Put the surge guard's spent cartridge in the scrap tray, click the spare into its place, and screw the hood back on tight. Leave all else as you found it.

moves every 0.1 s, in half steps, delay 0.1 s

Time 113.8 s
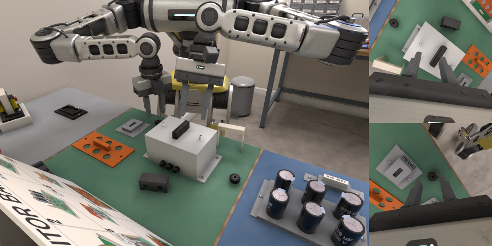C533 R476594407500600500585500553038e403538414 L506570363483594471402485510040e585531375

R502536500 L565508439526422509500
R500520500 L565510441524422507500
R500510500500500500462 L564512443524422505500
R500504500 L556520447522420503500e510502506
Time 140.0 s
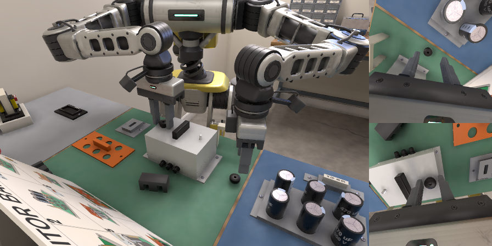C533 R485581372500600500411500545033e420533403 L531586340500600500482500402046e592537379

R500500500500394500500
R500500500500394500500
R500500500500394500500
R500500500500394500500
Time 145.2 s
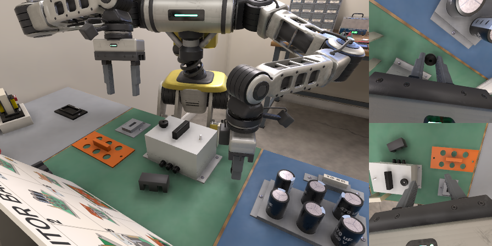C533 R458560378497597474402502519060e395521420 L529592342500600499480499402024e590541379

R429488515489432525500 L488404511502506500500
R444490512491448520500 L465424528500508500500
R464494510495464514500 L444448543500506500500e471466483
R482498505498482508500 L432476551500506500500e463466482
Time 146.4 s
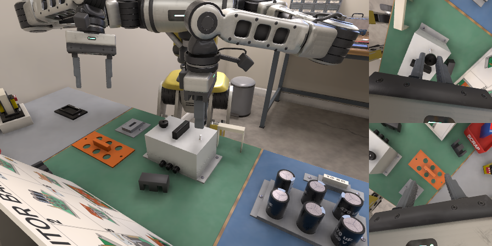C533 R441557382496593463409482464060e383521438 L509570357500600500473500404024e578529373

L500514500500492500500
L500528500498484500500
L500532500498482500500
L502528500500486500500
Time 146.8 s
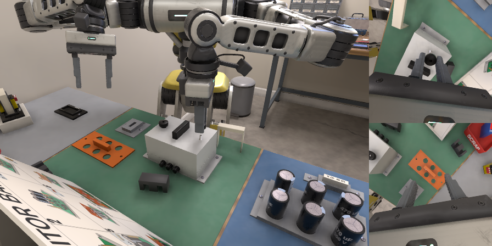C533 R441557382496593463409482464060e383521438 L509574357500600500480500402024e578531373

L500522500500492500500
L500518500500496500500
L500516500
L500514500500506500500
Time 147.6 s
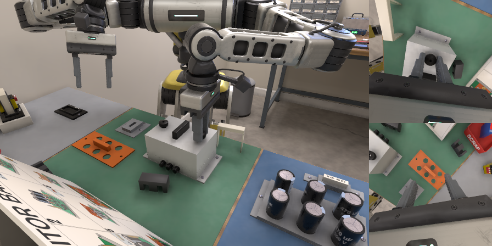C533 R441557382496593463409482464060e383521438 L509579357500600500445500416024e579533374

L502504500500612500500
L502504502500612500500
L502504502500612500500
L500504504500612500500
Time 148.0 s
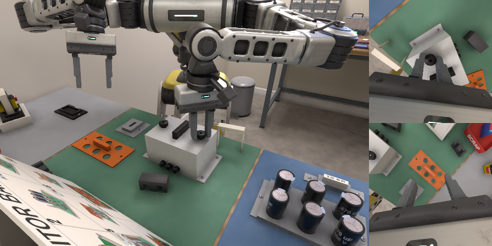C533 R441557382496593463409482464060e383521438 L509580357500600500401500484024e579532374

L500504502500614500500
L498504502500614500500
L498504500500612498500
L498504500500612498500
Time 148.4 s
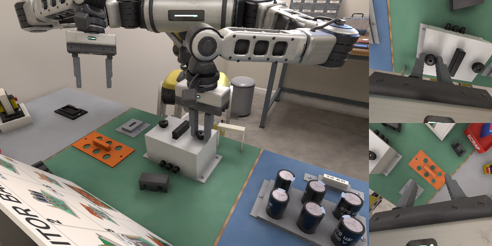C533 R441557382496593463409482464060e383521438 L509580357500600500422500563024e579531373

L500504498500614500500
L500504498500614500500
L502504498500612500500
L500504500500612500500e502492500
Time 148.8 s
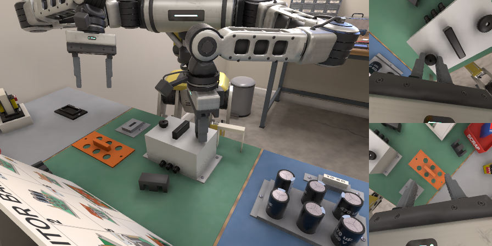C533 R441557382496593463409482464060e383521438 L509580357500600500494500600024e579531373

L500504500498612500500
L500504500498612500500
L500504500498612500500
L500504498500614500500
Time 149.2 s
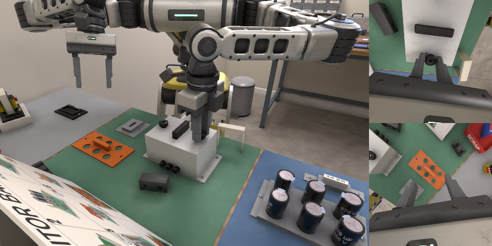C533 R441557382496593463409482464060e383520438 L509580357500600500570500572024e579529373

L500504498500614500500
L500504498498612500500
L500504500498612500500
L500504500500612500500
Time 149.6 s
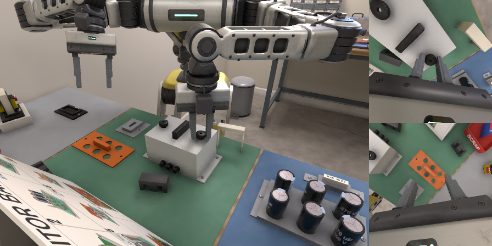C533 R441557382496593463409482464060e383521438 L509580357500600500600500496024e579528373

L500504500500612500500
L500504500500614500500
L500504500500614500500
L500504500500604500500
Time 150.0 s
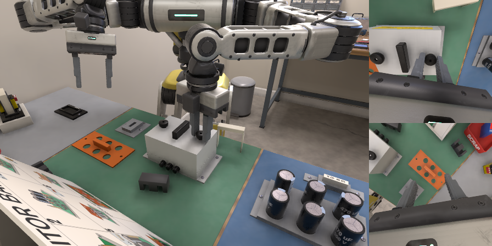C533 R441557382496593463409482464060e383520438 L509580357500600500564500423024e579528373

L500504500500566500500
hold
L500504500500506500500
hold
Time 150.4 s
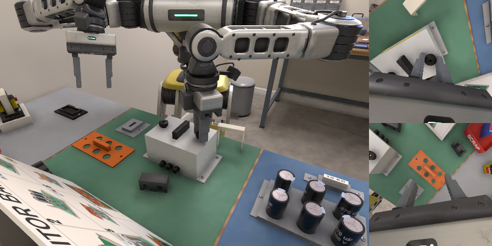C533 R441557382496593463409482464060e383520438 L509580357500600500529500404024e579528373

hold
L500504500500454500510e502494500
L500504500500408500509
L500500500500390500500
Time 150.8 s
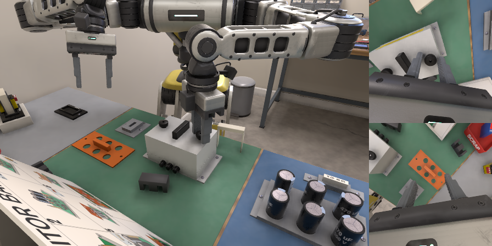C533 R441557382496593463409482464060e383521438 L509580357500600500550500414034e579527373

L500498500500388500500
L500498500500388500500
L500498500500390500500
L500498500500390500500
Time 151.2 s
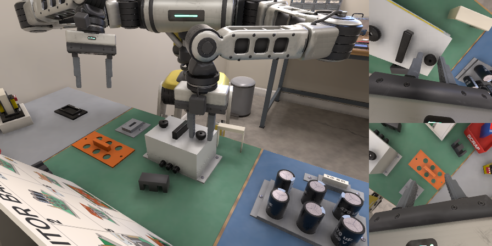C533 R441557382496593463409482464060e383521438 L509580357500600500598500480033e579528373

L500500500500390500500
L500500500500388500500
L500500500500388500500
L500500500500390500500
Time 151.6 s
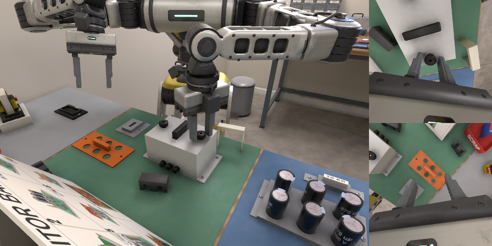C533 R441557382496593463409482464060e383521438 L509580357500600500581500559033e579529373

L500500500500390500500
L500500500498388500500
L500500500498388500500
L500500500500390502500
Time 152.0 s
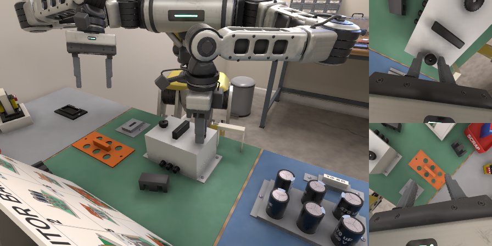C533 R441557382496593463409482464060e383521438 L509580357500600500511500599033e579530373

L500502500500390502500
L500502500500390500500
L498500500500390500500e500498500
L500498500500388500500
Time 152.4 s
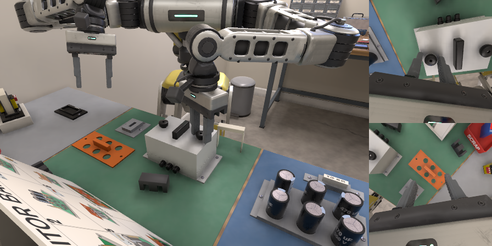C533 R441557382496593463409482464060e383521438 L509580357500600500434500575033e579531373

L500500500500388500500
L500500500500390500500
L500500500500390500500
L500500500500388500500
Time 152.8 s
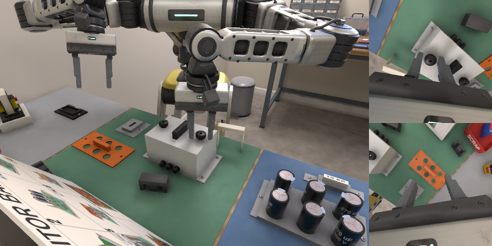C533 R441557382496593464409482464060e383520438 L509580357500600500400500501033e579531373

L500500500500388500500
L500500500500390500500
L500500500500390500500
L500500500500388500500
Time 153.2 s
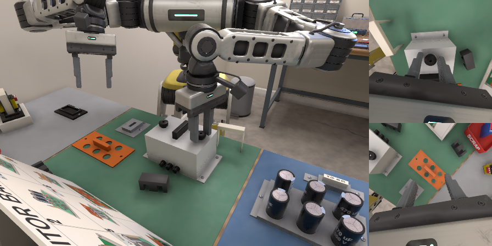C533 R441557382496593463409482464060e383520438 L509580357500600500432500427033e579533374

L500500500500404500467
L500502500500482500500e502496500
L500502500500564500500
L500502500500604500500
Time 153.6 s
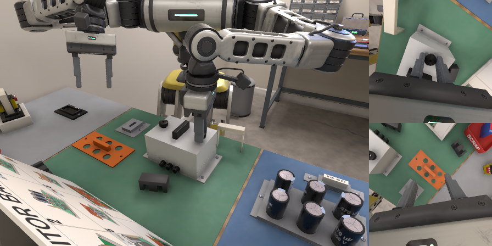C533 R441557382496593463409482464060e383520438 L509580357500600500463500407025e579534374

L500502500500612500500
L500502500500612500500
L500502500500610500500
L500502500500610500500
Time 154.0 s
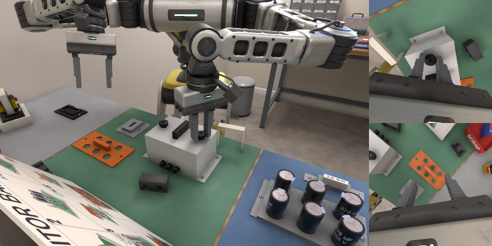C533 R441557382496593463409482464060e383520438 L509580357500600500406500465025e579532374

L500502500500612500500
L500502500500612500500
L500502500500610500500
L500502500500610500500
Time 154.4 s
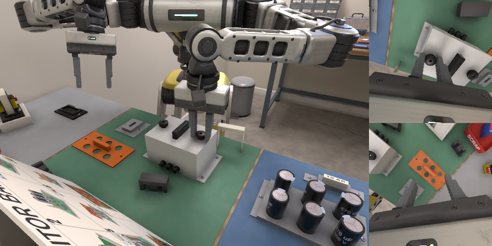C533 R441557382496593463409482464060e383520438 L509580357500600500411500546025e579531373

L500502500500612500500
L500502500500612500500
L500502500500610500500
L500502500500610500500
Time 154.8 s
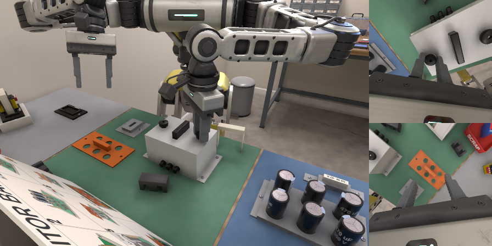C533 R441557382496593463409482464060e383520438 L509580357500600500474500597025e579530373

L500502500500612500500
L500502500498612500500
L500502500498612500500
L500502500498610500500
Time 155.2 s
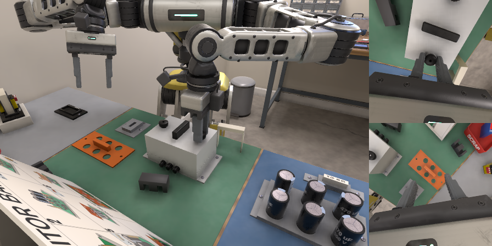C533 R441557382496593463409482464060e383520438 L509580357500600500554500584025e579530373

L500502500498610500500
L500502500498612500500
L500502500498612500500e502492500
L500502500500612500500
